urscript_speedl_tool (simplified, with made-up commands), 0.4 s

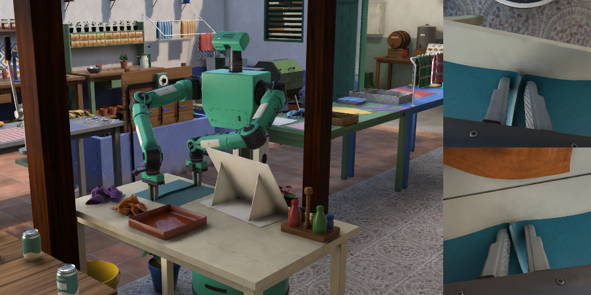R -328 874 2582, 0 100 0, -74 0 67, 19. L -132 874 2806, 0 100 0, 74 0 -67, 18. Base. Camera 887, 0 24 97, 100 1 0

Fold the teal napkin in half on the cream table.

right: speedl(in_tool([0.002, 0.001, 0.000, 0.00, 0.00, 0.00]), a=5)
right: rq_move(228)
left: speedl(in_tool([0.002, -0.001, 0.000, 0.00, -0.01, 0.00]), a=5)
left: rq_move(229)
set_base([0.000, 0.000, 0.000])
